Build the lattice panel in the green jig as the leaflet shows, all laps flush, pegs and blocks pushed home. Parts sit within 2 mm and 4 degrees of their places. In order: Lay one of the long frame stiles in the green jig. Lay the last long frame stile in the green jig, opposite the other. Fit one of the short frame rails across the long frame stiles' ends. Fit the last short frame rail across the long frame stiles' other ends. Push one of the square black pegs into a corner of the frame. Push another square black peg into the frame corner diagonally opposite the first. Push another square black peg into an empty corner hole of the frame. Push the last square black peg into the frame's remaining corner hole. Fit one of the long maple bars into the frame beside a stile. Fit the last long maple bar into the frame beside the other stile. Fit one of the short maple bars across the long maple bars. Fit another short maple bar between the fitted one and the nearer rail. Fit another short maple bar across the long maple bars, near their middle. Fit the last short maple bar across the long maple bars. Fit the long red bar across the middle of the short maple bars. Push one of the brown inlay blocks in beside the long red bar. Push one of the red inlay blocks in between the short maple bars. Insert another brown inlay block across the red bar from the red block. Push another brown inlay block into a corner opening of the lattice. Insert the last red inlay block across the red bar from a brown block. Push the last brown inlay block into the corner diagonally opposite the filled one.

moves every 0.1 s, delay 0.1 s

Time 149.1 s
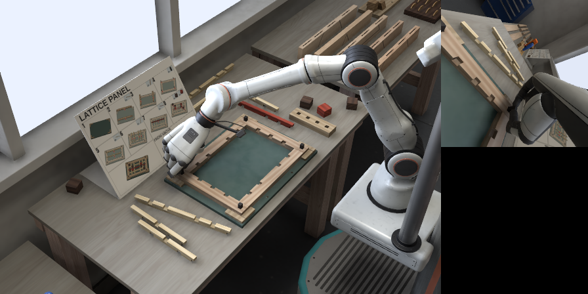C542 R464824579470593521440499420001t524550654i526580657m509564589r486561580l469559573e595726581

Rt500497500i500502500
Rt500494501i499507500m500499503r500499502l500499502
Rt500496500m500499508r500498506l500500504
Rt500499500i499505500m500499508r500498505l500498504
Rm500500509r500498509l502496505
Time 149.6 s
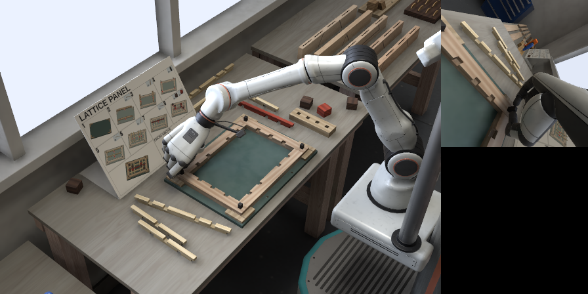C542 R464824579470593521440499420009t524544655i525586656m509563592r486560582l469559575e595726581

Rm499499508l501497505
Rm500498506r500499507l501500503
Rm500499504r500500503l500500502
Rr500500502l501500503
Rm500501502
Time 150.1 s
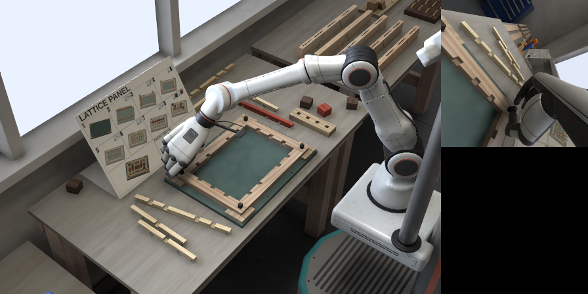C542 R464824579470593521440499420009t524545655i525589657m509561604r486557593l470555582e595726581

R501498500r500500501l500500503
R501494500
R501490501l500500501
R503487502
R505487505
R510492510
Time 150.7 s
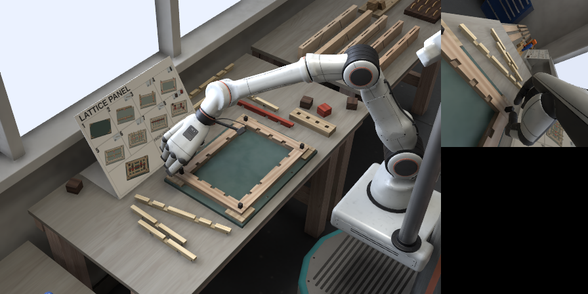C542 R464821579470593521441499420009t524545655i525589657m509562605r486557594l470555585e596725581

R512499513
R509504509
R505508503
R502508501
R501506501
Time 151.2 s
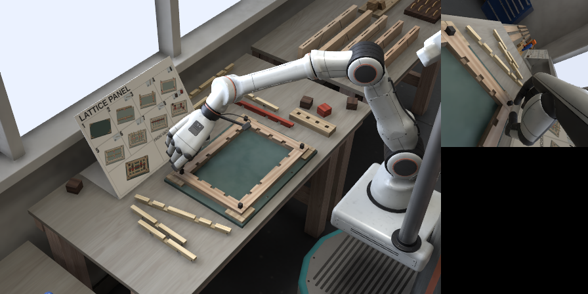C542 R468821584470593521441499420009t524545655i525589657m509562605r486557594l470555585e599724582

R501503500
hold
Ri500501501
hold
hold
R502498500
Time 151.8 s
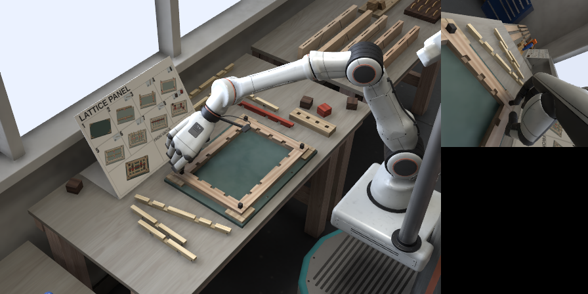C542 R468823584470593521440499420009t524545655i525588656m509562605r486557594l470555585e598724582

R502494500i499501502
R501486501i499501501
R501479501
R501476500i500499499
R501479500
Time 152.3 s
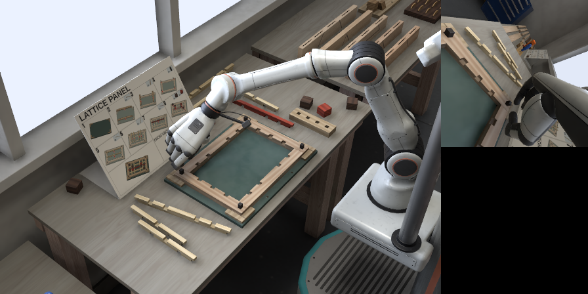C542 R468818584470593521441499420009t524545655i525589657m509562605r486557594l470555585e600723582

R501486500
R501491500
hold
hold
hold
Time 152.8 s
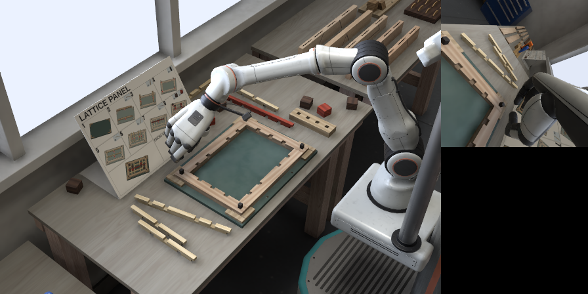C542 R468811584470593521441499420009t524545655i525589657m509562605r486557594l470555585e602722582

Rt500499502i500502503m499500501
Rt500490510i498514514m499501516
Rt499469521i499534521m498514544
Rt501450519i503549516m497554565
Rt500455510i509541505m498581552
Rt498470500i505521499m501569525
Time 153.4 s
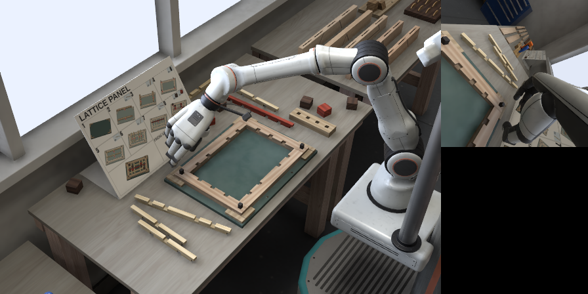C542 R468811584470593521441499420066t524514676i524625679m507578653r486557594l470555585e602722582

Rt497488498i506508499m503533503
Rm503512499
Rm501505500
hold
Rt500507501i501496500m500491500
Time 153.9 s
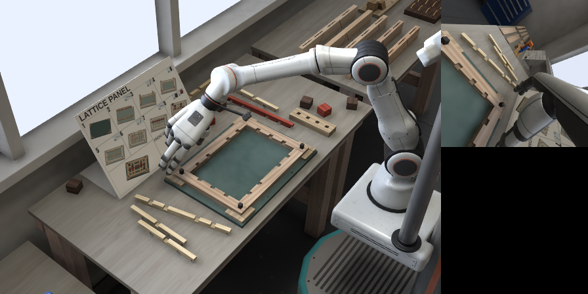C542 R468811584470593521441499420136t522485675i533646678m509648678r486557594l470555585e602722582

R501498498500499500500t500513501i501490500m500488500
R501498497t500515501i501491500m500488500
R501499496499500499500t499512500i500495498m500489500
R501499496499500499500t499512500i500494499m500488500
R501499496499499499500t500512500i500490500m500488500
